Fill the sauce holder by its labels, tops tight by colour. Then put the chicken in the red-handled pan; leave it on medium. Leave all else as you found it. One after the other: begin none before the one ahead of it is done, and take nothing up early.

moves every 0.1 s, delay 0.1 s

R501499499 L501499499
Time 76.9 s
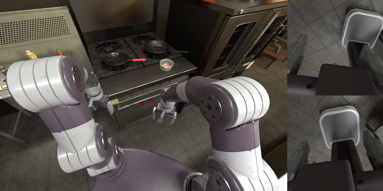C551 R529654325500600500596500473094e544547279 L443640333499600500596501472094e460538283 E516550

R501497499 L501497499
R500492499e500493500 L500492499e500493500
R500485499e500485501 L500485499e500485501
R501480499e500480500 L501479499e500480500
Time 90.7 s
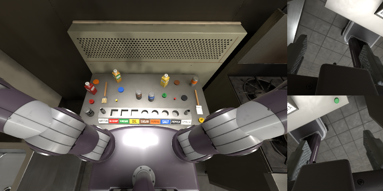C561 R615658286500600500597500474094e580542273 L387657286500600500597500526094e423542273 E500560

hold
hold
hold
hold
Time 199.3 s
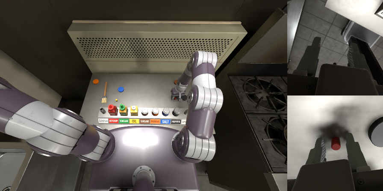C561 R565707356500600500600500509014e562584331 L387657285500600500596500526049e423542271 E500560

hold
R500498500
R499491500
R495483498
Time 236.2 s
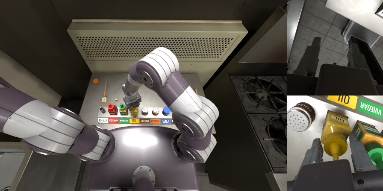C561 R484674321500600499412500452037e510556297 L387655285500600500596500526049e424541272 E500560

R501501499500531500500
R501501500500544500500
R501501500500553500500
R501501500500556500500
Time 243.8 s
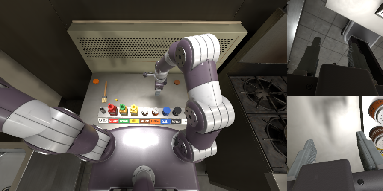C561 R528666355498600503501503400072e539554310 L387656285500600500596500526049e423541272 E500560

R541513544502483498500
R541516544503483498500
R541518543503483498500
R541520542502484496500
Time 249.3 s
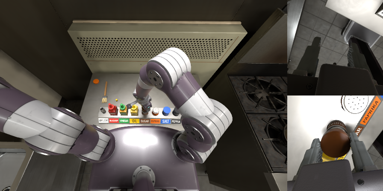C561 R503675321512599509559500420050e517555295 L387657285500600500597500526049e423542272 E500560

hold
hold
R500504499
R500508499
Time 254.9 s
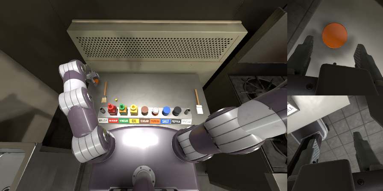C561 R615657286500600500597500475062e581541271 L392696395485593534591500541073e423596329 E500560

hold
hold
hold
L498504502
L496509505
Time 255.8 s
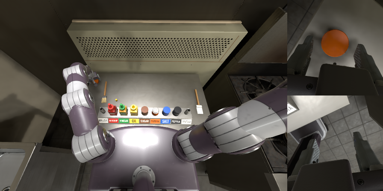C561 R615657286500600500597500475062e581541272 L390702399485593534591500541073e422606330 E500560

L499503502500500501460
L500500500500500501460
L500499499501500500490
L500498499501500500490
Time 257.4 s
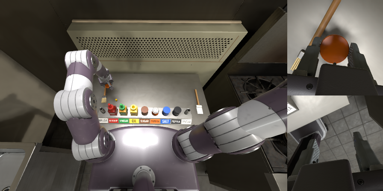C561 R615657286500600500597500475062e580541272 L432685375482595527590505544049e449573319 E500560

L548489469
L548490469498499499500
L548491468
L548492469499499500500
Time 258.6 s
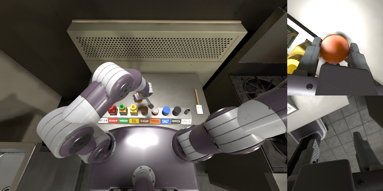C561 R615657287500600500597500475062e580541272 L497675337480594528588505546049e484564289 E500560

L546498472503500498500
L543499474503500498500
L532499480502500499500
L520499488501500499500
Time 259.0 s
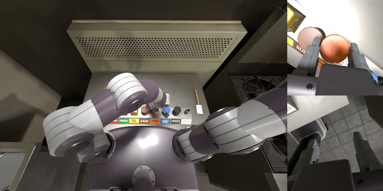C561 R615657287500600500597500475062e580541272 L518674324481593533588501547049e492567282 E500560

L509500495
hold
hold
hold
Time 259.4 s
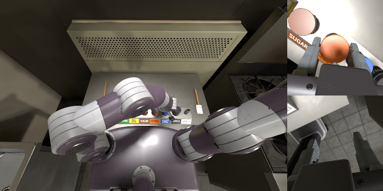C561 R615657287500600500597500475062e580541272 L520674323482593533588500547049e493567282 E500560

Re506497502 L500503499
L500507499500500499500
L501510500
L500510500
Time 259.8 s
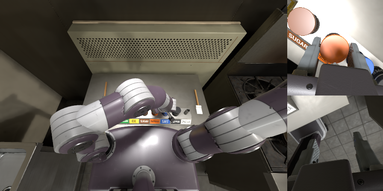C561 R615659287500600500597500475062e581542273 L521679323483593533588500547049e495570283 E500560

L499509499
L499508499
L499509500
L499510500
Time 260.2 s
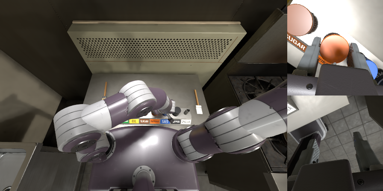C561 R615659287500600500597500475062e581542273 L521682323483593533588500547049e496573283 E500560

L499510499
L498513500
hold
hold
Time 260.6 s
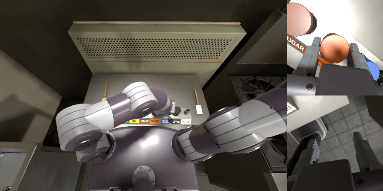C561 R615659287500600500597500475062e582542273 L522684324483592534589499546050e498575284 E500560

L498506500
L498501500498500499500
L498497500
L498493500
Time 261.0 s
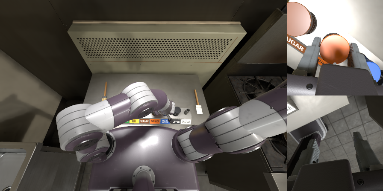C561 R615659287500600500597500475062e581542272 L521684323483593533589500546049e496573283 E500560

hold
hold
hold
hold
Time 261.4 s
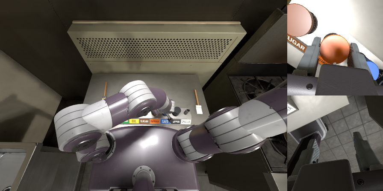C561 R615659287500600500597500475062e581542273 L521682323483593532589500546049e496573283 E500560

L500501500
L499503500
L499504499
L499504499500500500513
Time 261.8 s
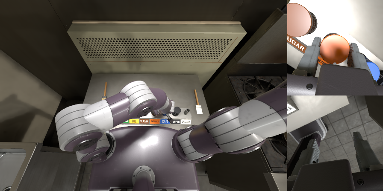C561 R615659287500600500597500475062e581542273 L521684323483593532589500546049e497574284 E500560

L499503499
hold
L499500500
L499497500
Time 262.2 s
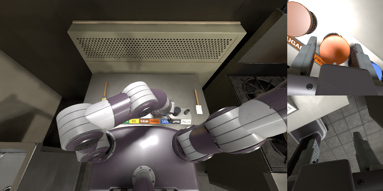C561 R615659287500600500597500475062e581542272 L521684323483593532589500546062e497574284 E500560

L500491497
L499486497500500500475
L486487511497499500500
L471491526494498500500
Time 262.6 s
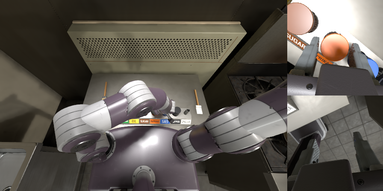C561 R615659287500600500597500475062e581542273 L517679326483594529588501547037e494570285 E500560

L457499533492497501500
L455501536492496500500
L453506533492496499500
L453510529493496499500
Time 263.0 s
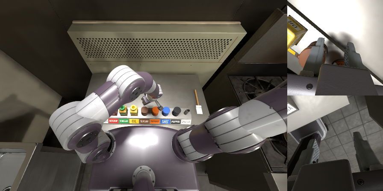C561 R615659287500600500597500475062e581542272 L498681340483597516586506551037e485568297 E500560

L452513526494497498500
L450515524494497497500
L449517521495496496500
L448519517496496495500
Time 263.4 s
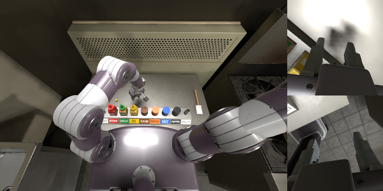C561 R615659287500600500597500475062e581542272 L476688350488599506583506555037e474572310 E500560

L447519512496497495500
L446518508497497495500
L448515502498497495500
L451511497499498495500
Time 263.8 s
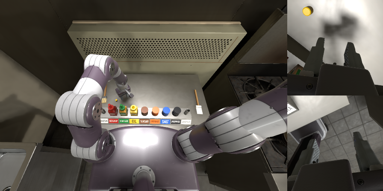C561 R615659286500600500597500475062e582542272 L457695352496600501581503558037e458577318 E500560

L463506494499499496500
L476502494500499498500
L488500496
L497500498500500500500
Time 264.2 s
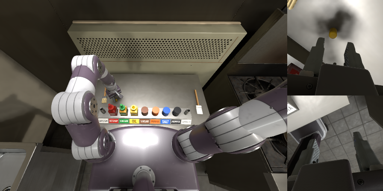C561 R615659287500600500597500475062e582542272 L446697351500600501581500559037e449578319 E500560

hold
L499499500
L498500500
L497505500
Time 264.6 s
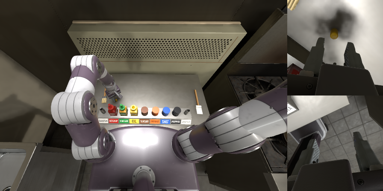C561 R615659287500600500597500475062e582542272 L445697351500600500581500559037e449578319 E500560

L496511500
L496516501
L496518502
L497515502
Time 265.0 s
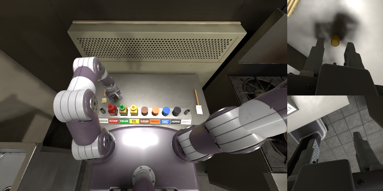C561 R615659287500600500597500475062e582542272 L444705352500600500581500559037e447584321 E500560

L498510501500500500463
L499505499
hold
hold
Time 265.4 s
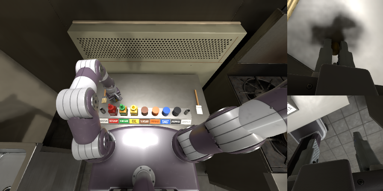C561 R615659287500600500597500475062e582542272 L443706352500600500581500559014e447587323 E500560

L500499499
L500491499
L500479498500501500500
L505463495500505500500
L511450490500509500500
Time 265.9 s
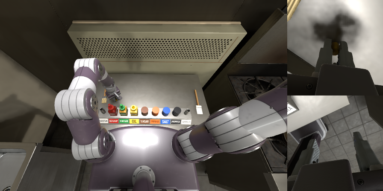C561 R615659286500600500597500475062e582542272 L444700351500600500582500558014e448579319 E500560

L519446484500511500500
L527448479499513500500
L532453474498515500500
L536457471498516499500
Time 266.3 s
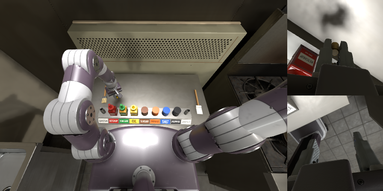C561 R615659287500600500597500475062e582542273 L454677345499600501591500542014e455560305 E500560

L539462469499516499500
L541467467499516499500
L543474465499514499500
L541481467499511499500
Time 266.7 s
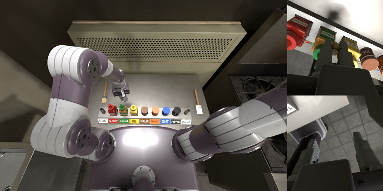C561 R615659287500600500597500475062e581542273 L471662331499600501598501519014e463548289 E500560

Re499500500 L530494476499507499500e512492489
L517505485498504499500
L507506494499502499500
hold
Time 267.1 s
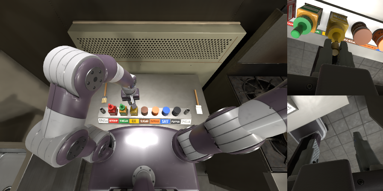C561 R615659287500600500597500475062e581542272 L483661322500600500600500510014e467547286 E500560

L499500499
hold
hold
hold
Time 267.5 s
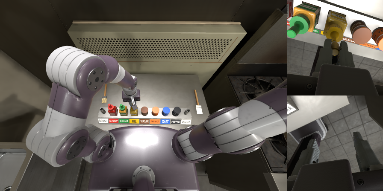C561 R615659287500600500597500475062e581542273 L483661322500600500600500510014e467547286 E500560

L498502500499500500500
L498505501
L498506501
L499506500500500499500
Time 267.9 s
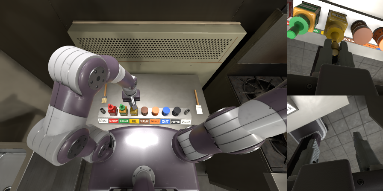C561 R615659287500600500597500475062e581542272 L483663323500600499600500510014e467548288 E500560

L499506499
L499506499
hold
L499501500
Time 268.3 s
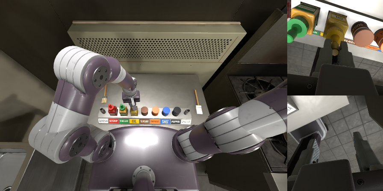C561 R615659287500600500597500475062e581542272 L483665322500600499600500510014e468549290 E500560

hold
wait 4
L498499500
hold
hold
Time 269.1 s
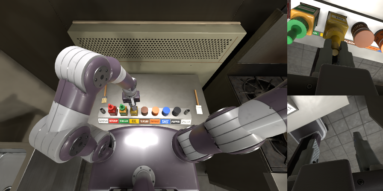C561 R615659287500600500597500475062e581542273 L483665323501600499600500510014e468549290 E500560

hold
L499504499
L499508499
L498509500
L498513500
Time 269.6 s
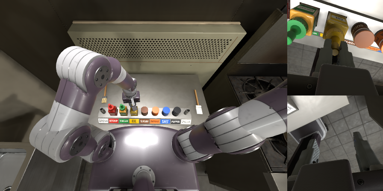C561 R615659287500600500597500475062e581542273 L483666323501600499600499509014e468550291 E500560

hold
hold
L498506500
L498501500
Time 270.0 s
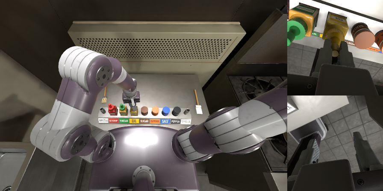C561 R615659287500600500597500475062e581542273 L483667323501600499600499509014e468550292 E500560

L498497500
L498493500
L499493499
hold
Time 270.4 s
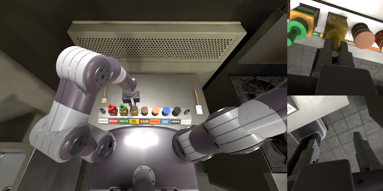C561 R615659287500600500597500475062e581542272 L483665322501600499600499510014e468549289 E500560

hold
hold
L499501500
L499503500
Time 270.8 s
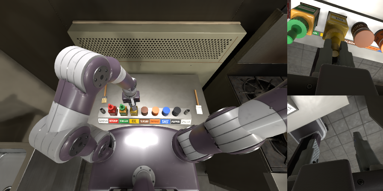C561 R615659287500600500597500475062e581542272 L483666323501600499600500510014e468549290 E500560

L499504499
L499504499500500500512
hold
L498502499
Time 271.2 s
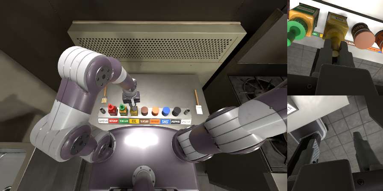C561 R615659287500600500597500475062e581542273 L483667323500600499600500510027e468550291 E500560

hold
L499497500
L499490500
L496485501501502500500
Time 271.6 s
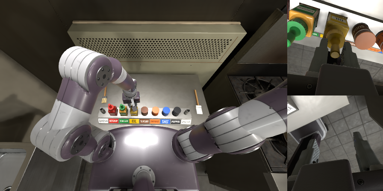C561 R615659287500600500597500475062e581542272 L483666323500600499600500510026e468549290 E500560

L484485509503512499500
L471487518506524499512
L464495522507533500500
L463502524508539502500
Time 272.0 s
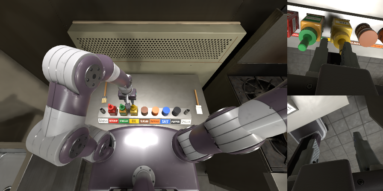C561 R615659287500600500597500475062e581542273 L474661328502600505599499484039e461547288 E500560

L465507523508541504500
L468510520508542506500
L470512518508542508500
L471512517507541509500
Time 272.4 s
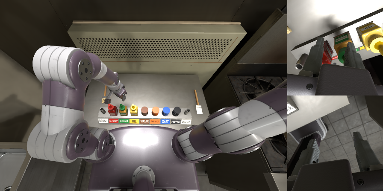C561 R615659287500600500597500475062e581542272 L459665338502599516565511424038e456549292 E500560

L472513516506541510500
L473514516506541511500
L474515515506540512500
L474515515506540513500
